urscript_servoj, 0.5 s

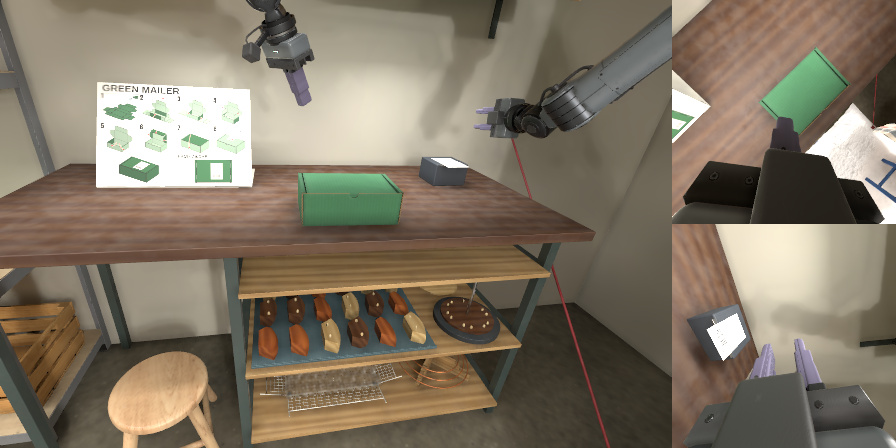R joints -19 35 -30 79 32 21 -49, 428 -360 234, 98 10 -15, 15 -1 99, 30. L joints -8 48 -34 122 -44 -43 44, 305 154 276, 27 -36 -89, -81 -59 -1, 0. Torso joints 768. Base. Camera -452 206 336, 89 -17 -43, -16 -99 6
servoj([-0.3236, 0.6187, -0.5168, 1.3791, 0.5658, 0.3585, -0.8467]) # right
rq_move(175) # right
servoj([-0.1317, 0.8340, -0.5892, 2.1227, -0.7691, -0.7454, 0.7763]) # left
rq_move(255) # left
set_torso([0.768])
set_base([0.000, 0.000, 0.0000])

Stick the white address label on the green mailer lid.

servoj([-0.3026, 0.5900, -0.5055, 1.3225, 0.5923, 0.4168, -0.8458]) # right
servoj([-0.1049, 0.8293, -0.5897, 2.1265, -0.8273, -0.7522, 0.8136]) # left
set_base([0.000, 0.000, -0.0001])
